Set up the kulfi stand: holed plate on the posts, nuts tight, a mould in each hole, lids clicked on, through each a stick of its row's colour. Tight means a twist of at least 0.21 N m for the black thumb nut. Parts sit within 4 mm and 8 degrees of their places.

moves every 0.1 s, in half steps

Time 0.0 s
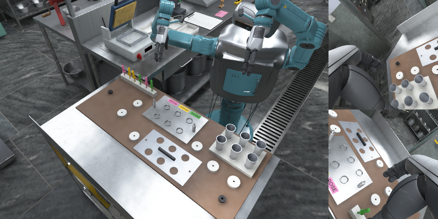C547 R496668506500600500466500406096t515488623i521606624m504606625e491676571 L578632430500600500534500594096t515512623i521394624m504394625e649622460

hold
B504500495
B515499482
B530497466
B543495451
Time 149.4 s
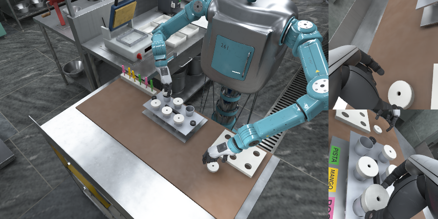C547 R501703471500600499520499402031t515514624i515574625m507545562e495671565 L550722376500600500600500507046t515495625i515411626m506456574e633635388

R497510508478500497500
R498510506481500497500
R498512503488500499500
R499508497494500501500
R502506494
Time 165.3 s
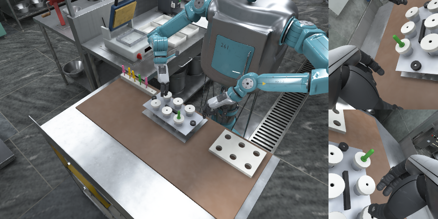C547 R495690459496600501507502400028t516526624i521568625m504568625e488666549 L551688413500600500600500506046t515495625i515412626m506457574e639617387

R440518597
R440520597503500499500
R439520594
R439518594e510430593
R439518594503500499500
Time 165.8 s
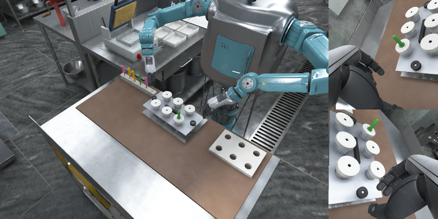C547 R479695485497600503507503400028t516526624i521568625m504568625e489651578 L551688413500600500600500507046t515495625i515412626m506457574e639617387

R443518592
R453514574501500498500e494374537
R466512554501498498500e484360506
R469510549503500499500e488384492 Le498498499
R467510553
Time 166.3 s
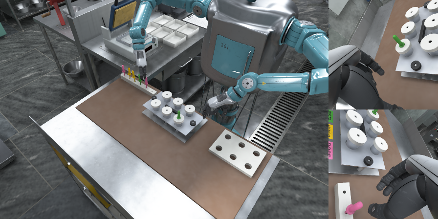C547 R467698503497600504508504400028t516526624i521568625m504568625e487620586 L551688413500600500600500507046t515495625i515412626m506457574e639617387

R465508556
R467508553
R480506530
hold
hold
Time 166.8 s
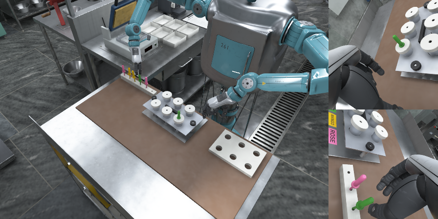C547 R461700513498600504507504400028t516526624i521568625m504568625e489613587 L551688413500600500600500507046t515495625i515412626m506457574e639617387

hold
R502500501
Ri500499500
R500510500t500505500i500495500m500496500
R500524500
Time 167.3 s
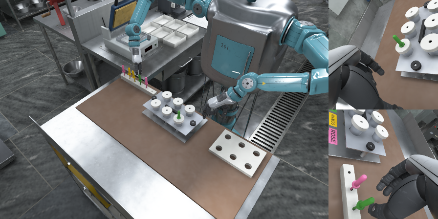C547 R461701513498600504507505400026t516527624i521567626m504568625e488614587 L551688413500600500600500507046t515495625i515412626m506457574e639617387

R500534500501500498500t500505500i500495500m500496500
R500538500t499504500i500494500m500496500
R500532500t499504500i500495500m500496500
R500522500t500504500i500494500m500496500
R500510500t500504500i500494500m500496500
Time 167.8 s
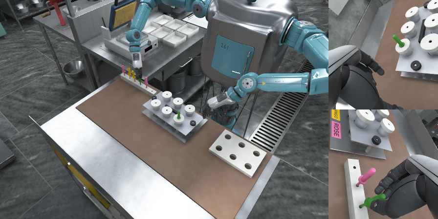C547 R461709513498600505507505400011t515534624i521559626m504561625e488622587 L551688413500600500600500507046t515495625i515412626m506457574e639617387

Rt500504500i500494500m500496500
R500500500t500505500i500494499m500495500
Rt500500499m500498500
R500500500498500499500t500504498m500500499
Rt501509497i500496499m501499499
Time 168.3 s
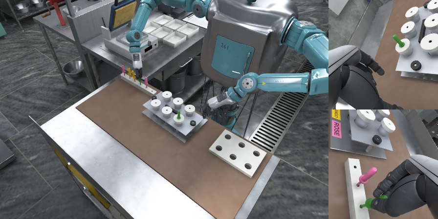C547 R461709513499600504507505400005t515535624i521552625m504558625e488623587 L551688413500600500600500507046t515495625i515412626m506457574e639617387

R500484500500498500500
R500458500500496500500i500497498m500497499
R500430500500492500500i499496498m500495498
R500408500500490500500
R505398496498488499500
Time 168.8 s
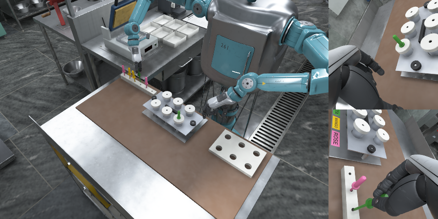C547 R461696513498600504512504401001t516538624i521551625m504559625e489611587 L551688413500600500600500507046t515495625i515412626m506457574e639617387

R512396489498486499500i500497499
R528408473498486499500e513456499
R544426455499484497500e502468489
R560452439499484497500e491486482
R569478428498486499500e482494473
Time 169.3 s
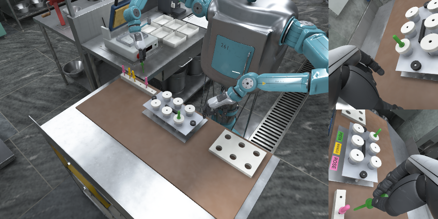C547 R470674504499600503526503403001t516538624i521551625m504558625e491601585 L551688413500600500600500507046t515495625i515412626m506457574e639617387

R573496426498488499500e474492456
R574504425498488499500e472476441
R574508422498488499500e473462422
R574508422497488498500e478456411
R575508423497488498500e483458402
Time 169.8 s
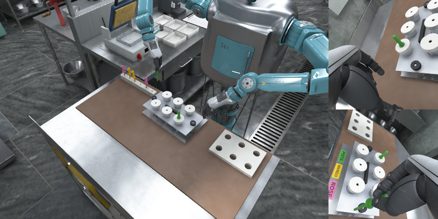C547 R490675484499600503536503407001t516538624i521551625m504558625e484592567 L551688413500600500600500507046t515495625i515412626m506457574e639617387

R575506423496488499500
R575506423496490499500
R576508423498490499500
R576508423498488499500e507484392
R574508422497488498500e507496403
